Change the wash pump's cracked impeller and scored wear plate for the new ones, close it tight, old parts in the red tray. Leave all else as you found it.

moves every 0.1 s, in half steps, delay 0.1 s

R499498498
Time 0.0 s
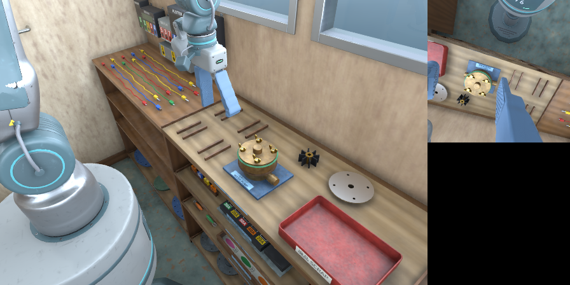C540 R487601405500600500441500581090e419486362

R506510501500492500500
R519528505500478500500
R530540509500468500500
R533544510500464500500
R529544508502464499500
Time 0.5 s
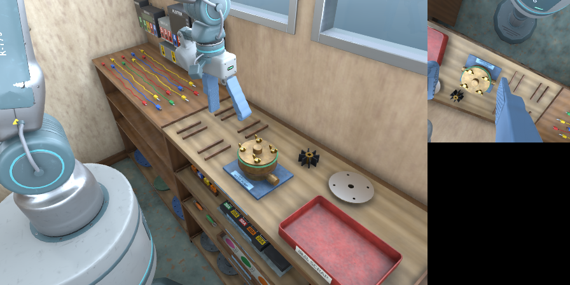C540 R493609407500600500426500567090e428488367

R529544508502466499500
R530544509500466500500
R533544510500464500500
R532544508502464499500
R531544506502466499500
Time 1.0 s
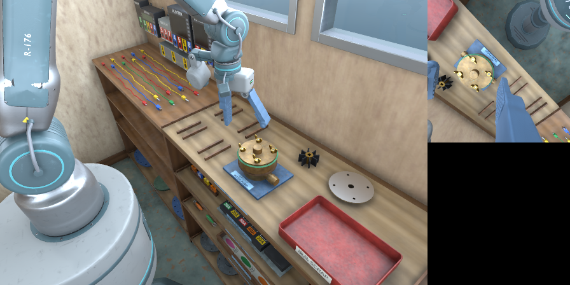C540 R501620409499600500409500542090e438492373

R529544508500466500500
R527540509502468499500
R518528506502478499500
R507510502500490497500
hold
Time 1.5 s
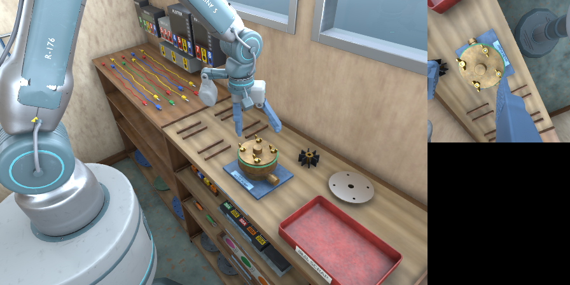C540 R508630411499600500401499517090e449498378

hold
hold
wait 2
R499496498
R499494498
hold
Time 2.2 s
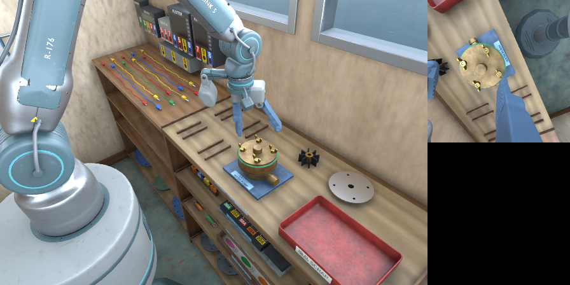C540 R508630411500600500401500516090e449498378

hold
R497498500
hold
R496498501 B500499500
R495498504 B499498500
R495498507 B498496500
R495498509 B498495500
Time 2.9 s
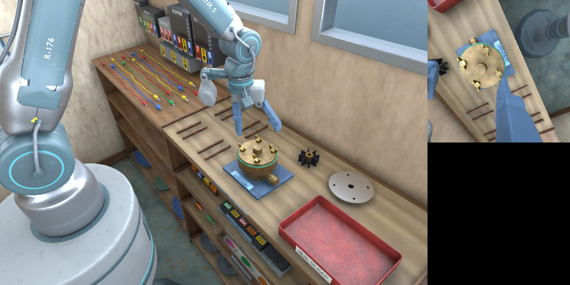C540 R508630412500600500401500517090e449498378

R496498511 B498494500
R496498514 B498493500
R494498515 B497492500
R492498516 B497491500
R490498520 B496491500
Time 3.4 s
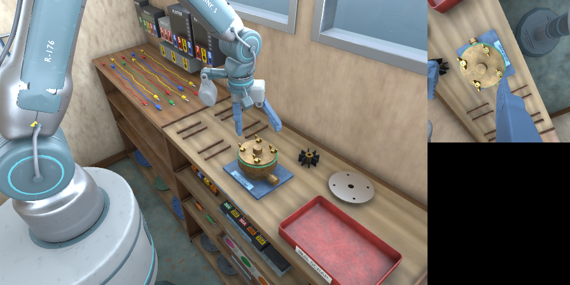C540 R508630412500600500401500517090e450499376

R492498522 B496490500
R490496523 B496488500
R491496525 B495487500
R490498526 B495487500
R488498527 B495487500
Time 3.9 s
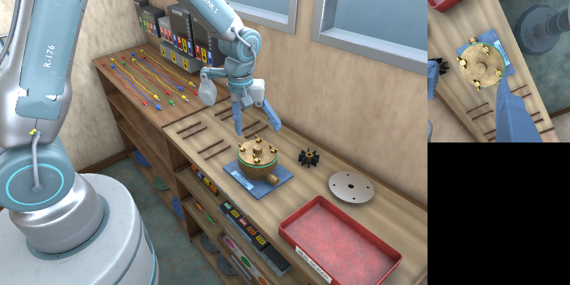C540 R508630412500600500401500517090e451499373

R489498529 B495486500
R491498530 B494485500
R489498531 B494484500
R488498530 B494484500
R488498530 B494484500
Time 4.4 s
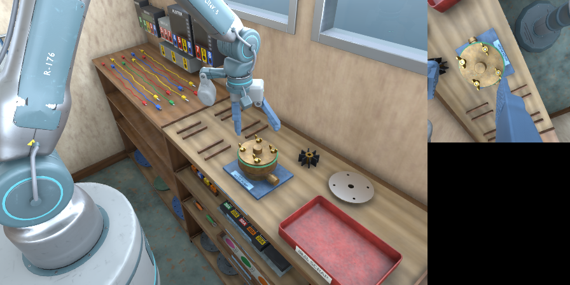C540 R507630412500600500401500517090e453501369

R488498533 B494484500
R488498533 B494484500
R488498533 B494484500
R490496533 B494484500
R489496531 B494484500
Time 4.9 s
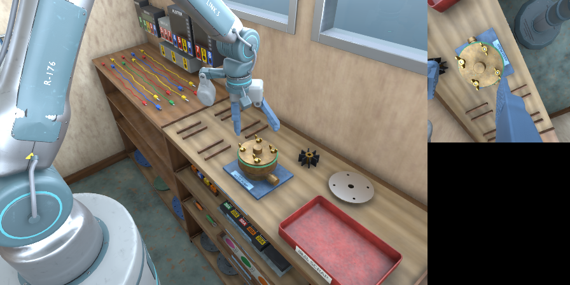C540 R507630412500600500401500517090e454502365

R488498530 B494484500
R488498530 B494485500
R491498530 B495485500
R491498530 B495485500
R491498527 B495486500
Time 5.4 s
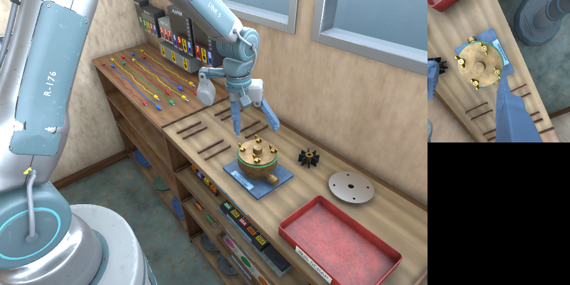C540 R507630413500600500401500517090e456505360

R489498524 B495487500
R489496524 B495487500
R491498525 B495488500
R493498521 B496489500
R493498521 B496490500
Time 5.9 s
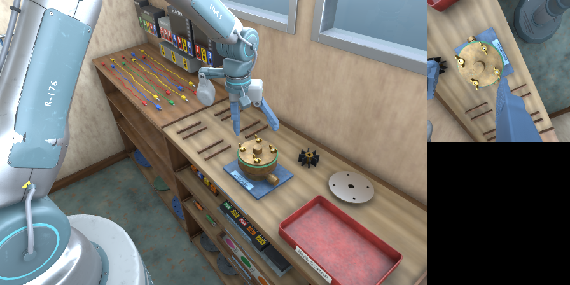C540 R507630413500600500401500517090e457506357

R494498518 B496490500
R493498513 B497491500
R494496512 B498493500
R494498512 B498494500
R495498509 B498495500
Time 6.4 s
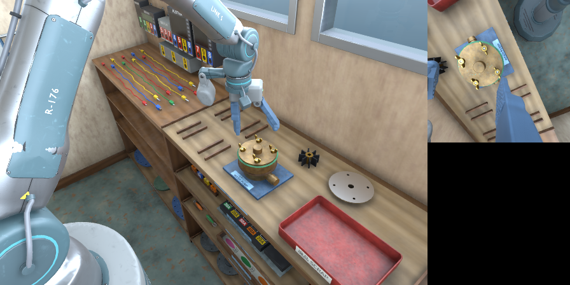C540 R507630413500600500401500517090e458507355

R497496505 B498495500
R498496504
B499498500
hold
hold
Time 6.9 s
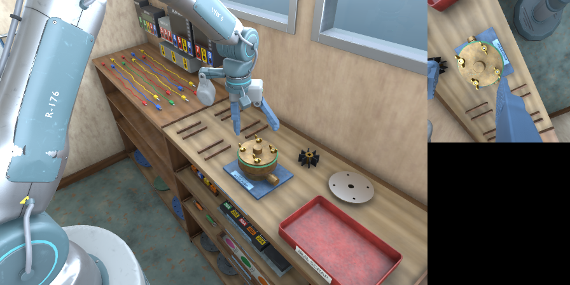C540 R507630413500600500401500517090e459508354

hold
hold
Re500506500
R499496498e498512497
Re495518494
Re495522494
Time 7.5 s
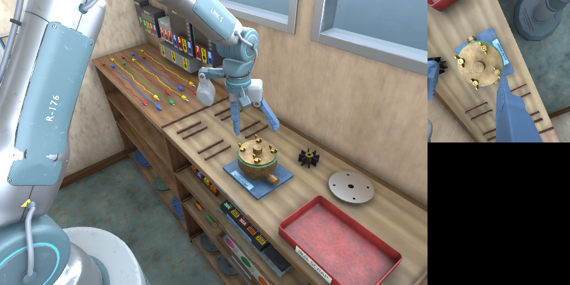C540 R507630413500600500401500517090e458509353

R500498497e498520494
Re500514497
hold
hold
hold
hold
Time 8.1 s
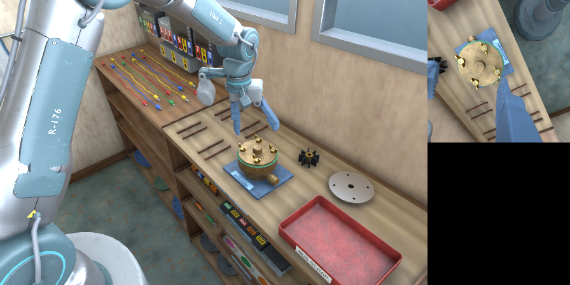C540 R507630413500600500401500517090e457512351

R498518478
R498536458
R501542456
R501538466
R500538480
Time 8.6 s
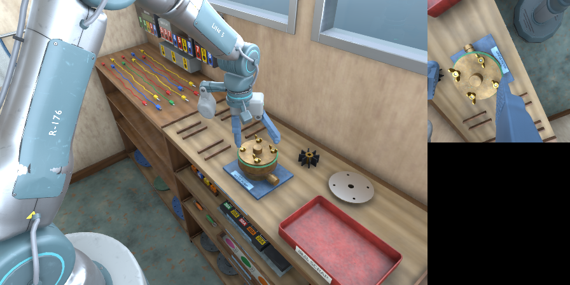C540 R507637406500600500401500517090e458512350

R501534489
R513520494
R523504497
R525498506
R521498517500500500500
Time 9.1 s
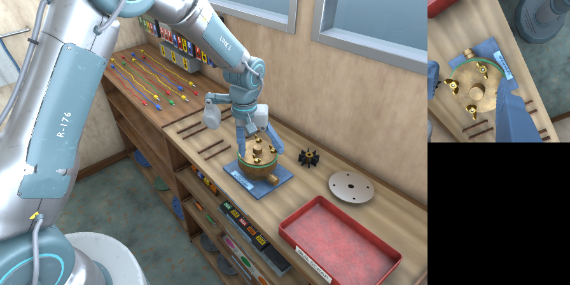C540 R510644404500600500401500517090e462515352

R518496532
R508496537
R504496535
R502496532
R499496531
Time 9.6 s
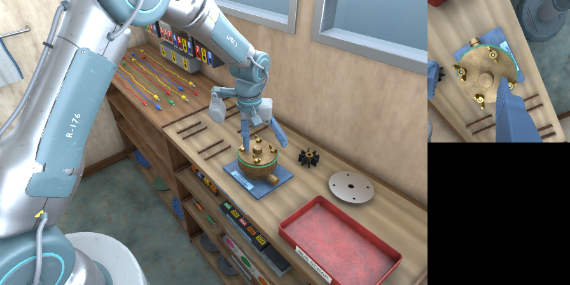C540 R514643413500600500401500516090e465520357

R497498528
R498498517
R498498504
hold
hold
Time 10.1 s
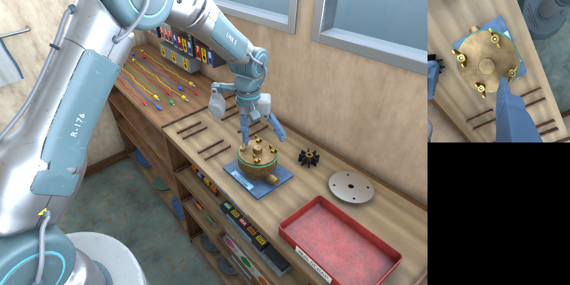C540 R513644417500600500401500517090e464521359

hold
hold
R501498494
hold
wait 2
R476496501
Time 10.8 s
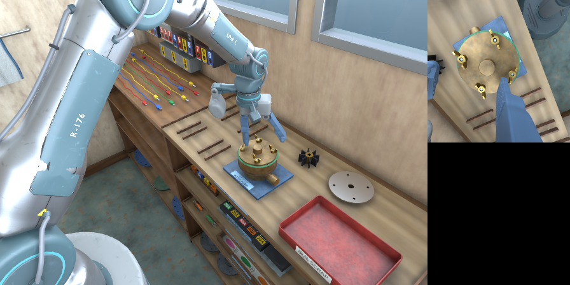C540 R514644417500600500401500517090e465521359

R454496500
R455496479
R468496454
R485496436
R499496434
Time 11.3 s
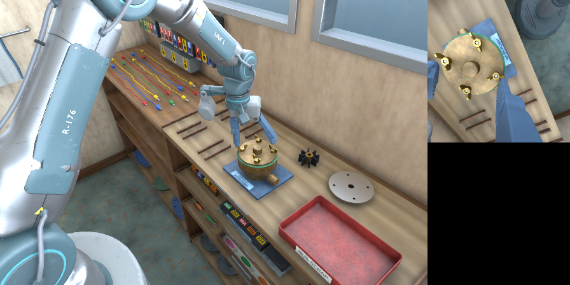C540 R506643413501600500401500517090e460517356

R525496457
R545498483
R542498515
R529498543
R511498560
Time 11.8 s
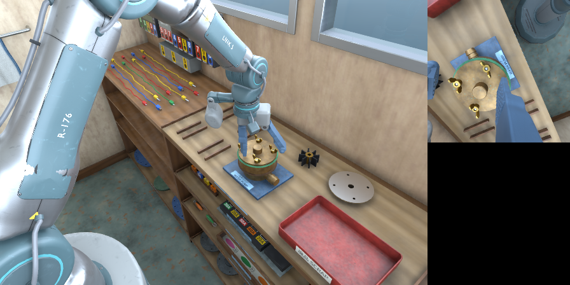C540 R512643405500600500401500517090e463516353

R499498560
R474496541
R453496514
R455494479
R470496452
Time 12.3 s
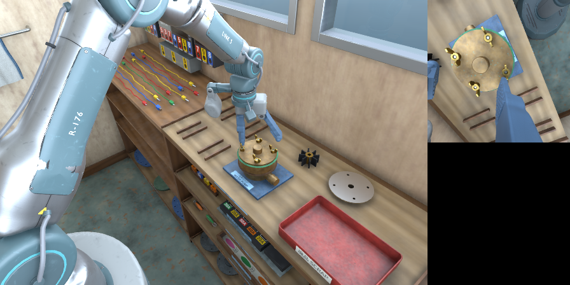C540 R509643417500600500401500517090e462520359

R485496436
R498498433
R524496456
R546498481
R544498517
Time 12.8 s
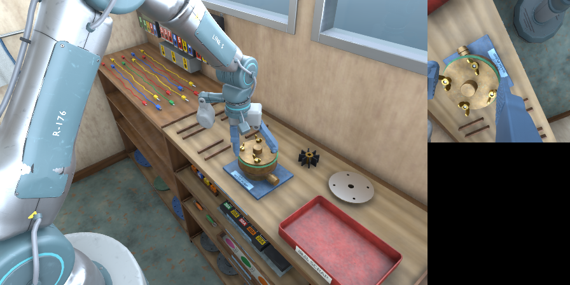C540 R508643404500600501401500517090e462515352

R527498545
R510498561
R500498561
R475496543
R453496514
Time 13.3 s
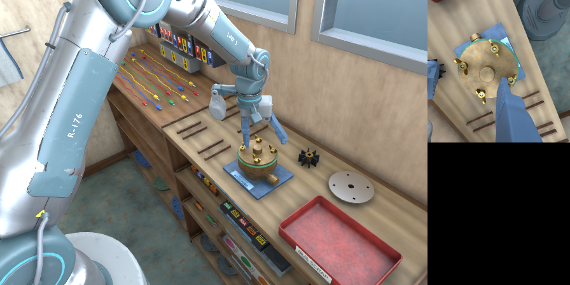C540 R514643415500600500401500517090e464521358

R455494479
R469496451
R486496434
R499496434
R525496457
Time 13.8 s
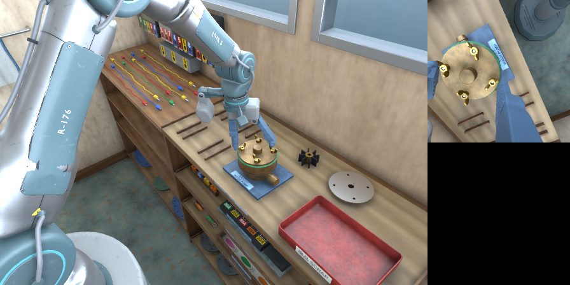C540 R505643409500600500401500516090e460515354

R545498483
R542500515
R529498543
R511496560
R500496561
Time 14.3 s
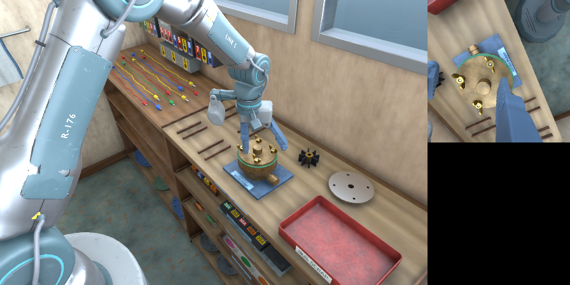C540 R513643408499600500401499517090e464518354

R475498543
R453498514
R455494479
R469496451
R485496436
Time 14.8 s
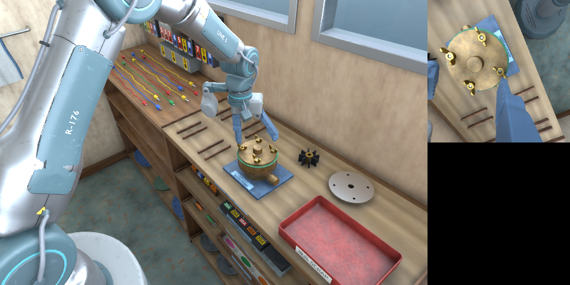C540 R507643416500600500401500516090e461518358

R499496434
R524496456
R546498481
R542500515
R527498545
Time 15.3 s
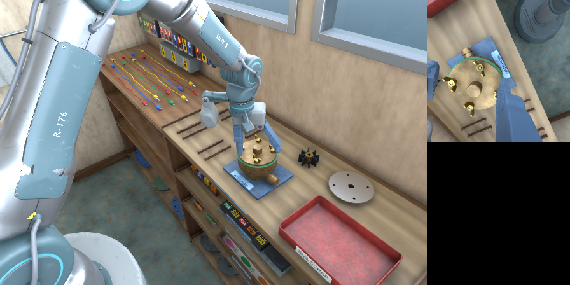C540 R511642404500600500401500517090e463516352

R510498558
R500496558
R490496539
R480498516
R477496500
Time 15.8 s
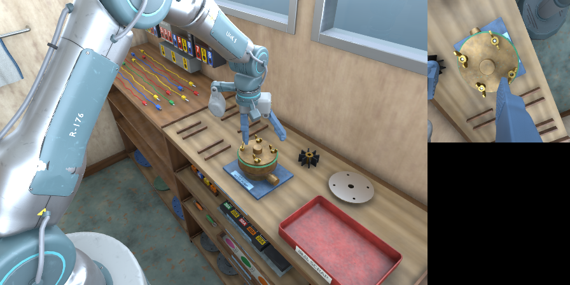C540 R513642417500600499401500517090e464521359

R479496496502500499460
R479498493500500500460
R480498490500500500460
R486498488501500502460
R493496488501500502478
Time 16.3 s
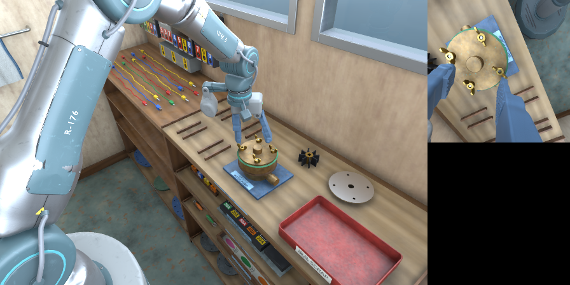C540 R507642417500600500401500517059e461519358

hold
R499498496
hold
hold
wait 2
R492498499
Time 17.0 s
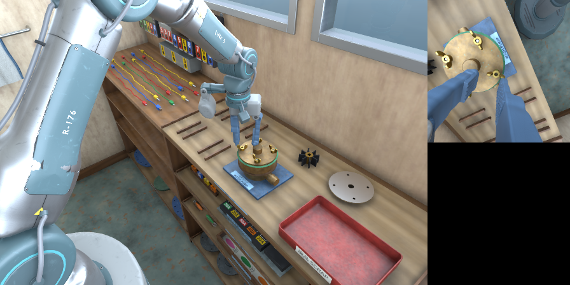C540 R506642416500600500401500517037e461518357

R485500497
R486502488
R492502481
R498504481
R502506486
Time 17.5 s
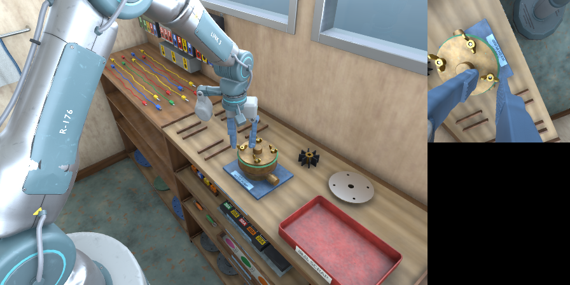C540 R504643413500600500401500517037e460517357

R501504492
R501504494
hold
hold
R499502496498502501489
hold
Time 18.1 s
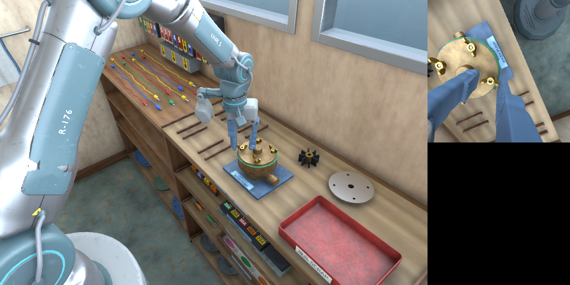C540 R504644413500600500401500516036e460517356

hold
R501502494501500502500
hold
hold
R499498496
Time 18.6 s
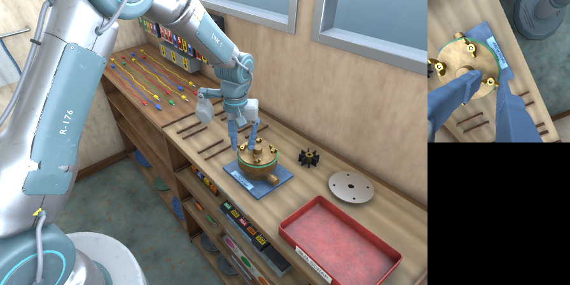C540 R504644413500600500401500517031e460517356

R498492497
R498486497
R499480496
R499474496
R499470498
R499474498
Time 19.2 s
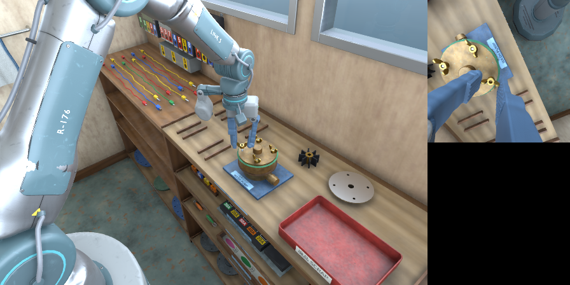C540 R504641412500600500401500517031e459515355

hold
hold
hold
R523496484500490500500
R548496467500480500500
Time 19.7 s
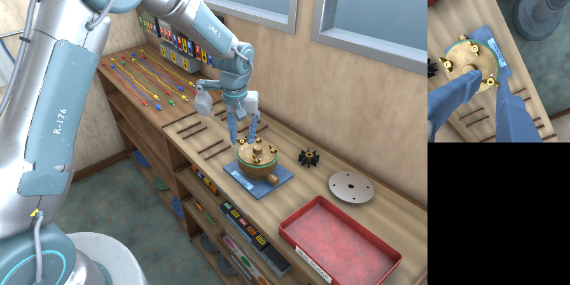C540 R504638412500600500401500517031e458514354

R570498450501474502500
R581500441500470500500
R587500439500466497500
R587500439500464497500
R585504440499464498500
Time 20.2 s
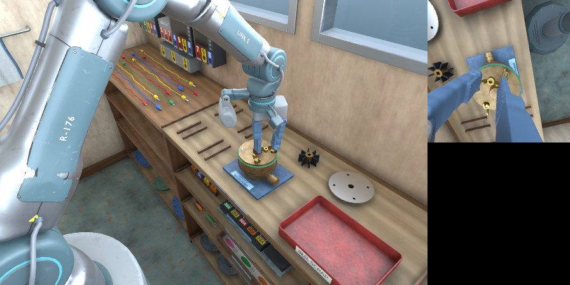C540 R522638400499600500400500492031e467516349

R578514444499464498500
R561538455499462498500
R544560465502462499500
R524580476502466499500
R510584484499470498500
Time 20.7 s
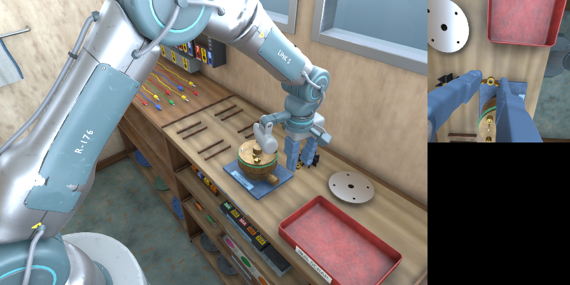C540 R541646387499600500409499458031e479523345

R503574490499476498500
R501558494500486497500
R499544496502494499500
R499536498
R500526500
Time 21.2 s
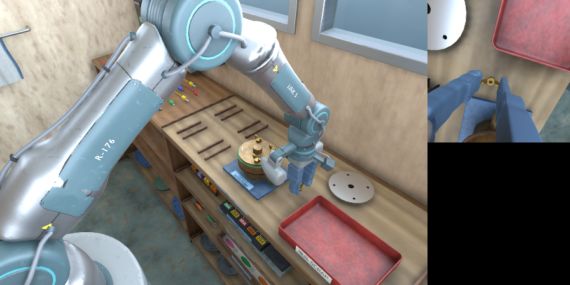C540 R543665384500600500418500443031e487533348

R497516500500500500510
R497504500500500500507
hold
hold
hold
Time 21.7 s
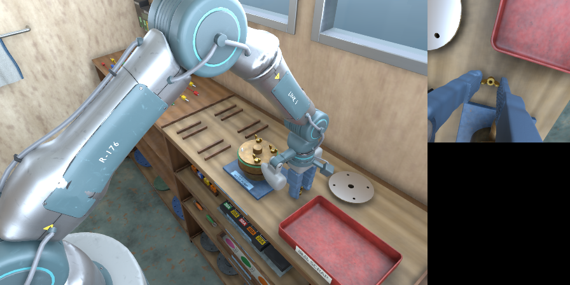C540 R543669384500600500418500442031e488535349

hold
hold
hold
hold
hold
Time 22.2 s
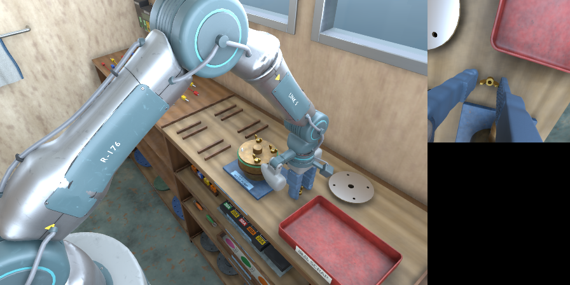C540 R543669384500600500418500442038e488535349

R497498500
hold
hold
R497496500
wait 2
R498486497
R495472497
R494452499500504500500
R496436501500512500500
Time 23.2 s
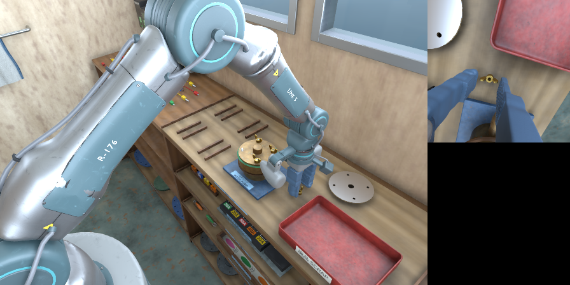C540 R542666384500600500418500443038e487533348

R495412507500528500500
R491398512500544500500
R484396531500556500500
R474410548498562501540
R463438570498560501540
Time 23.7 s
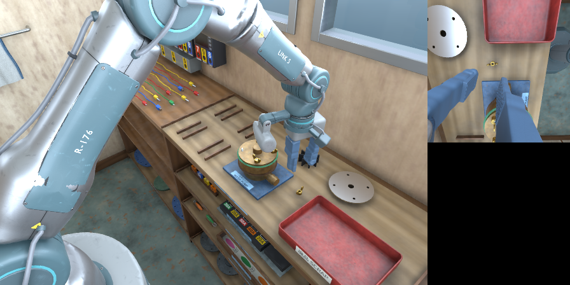C540 R540642389500600501403500476038e478522345

R455466582500554500540
R457482575500542500536
R466490557500532500500
R481494530501518502500
hold
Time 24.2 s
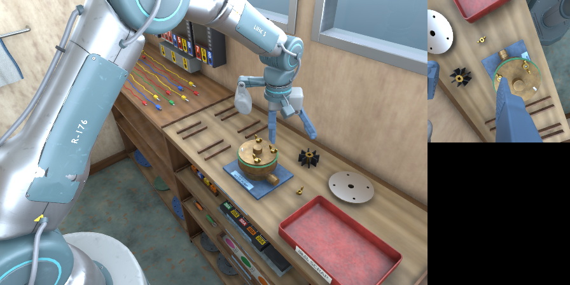C540 R531635407500600499401501516090e471521352

hold
R500498497
hold
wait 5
R499498496
hold
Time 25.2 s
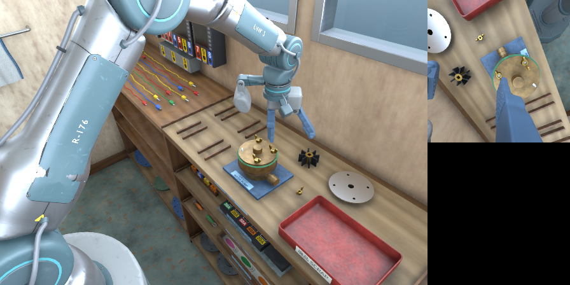C540 R530635408500600500401500517090e471521352

hold
hold
R498506481
R494514464500498500500
R495520461
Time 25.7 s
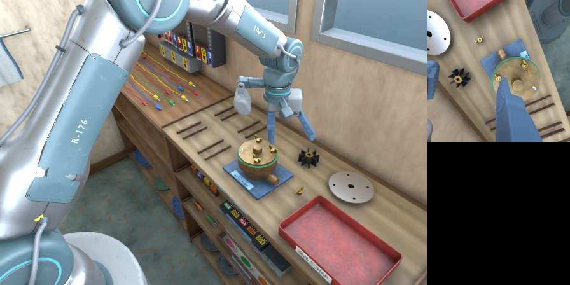C540 R530636405500600500401500517090e471521352

R496522472
R499528486
R501528494
R510516497
R523502500
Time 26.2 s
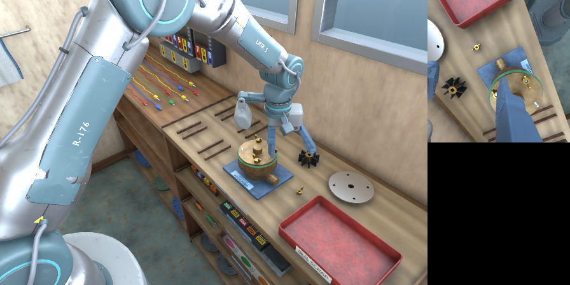C540 R530643400499600500401499516090e473521351

R523496507
R523496520
R515498526
R506498531
R503496533
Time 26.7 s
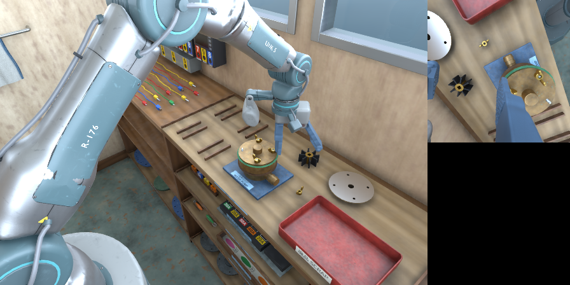C540 R536643404499600500401499516090e476525353

R500496533
R499498531
R497498528
R496498518
hold
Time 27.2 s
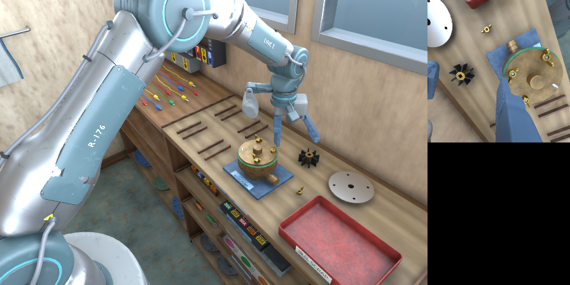C540 R536643413500600500401500516090e476529357

hold
hold
R474496500
R453496499
R455496479
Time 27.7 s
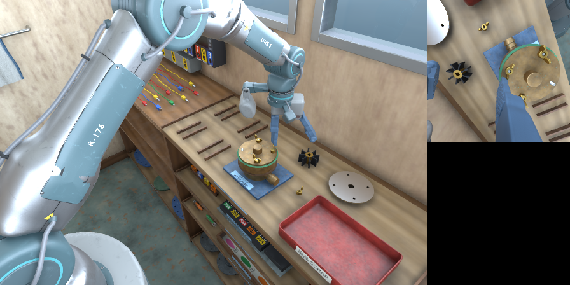C540 R533643414500600500401500516090e475529358

R471496454
R486498437
R498498436
R524496456
R545496483
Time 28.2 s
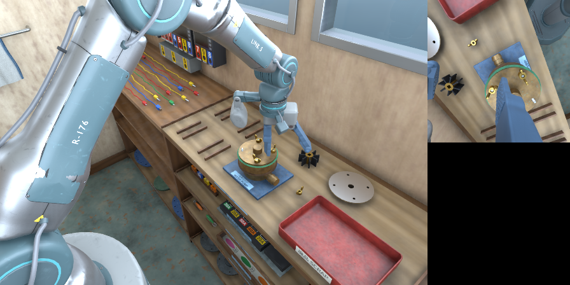C540 R529643401500600501401500516090e472521351

R544498517
R527498545
R510498561
R497496561
R472496542
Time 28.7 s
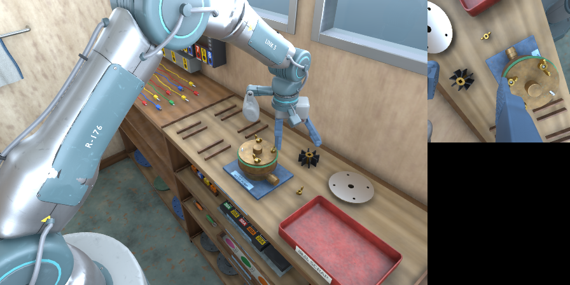C540 R536643410499600500401499516090e476527355

R453496514
R457496478
R470496452
R488498436
R499498434
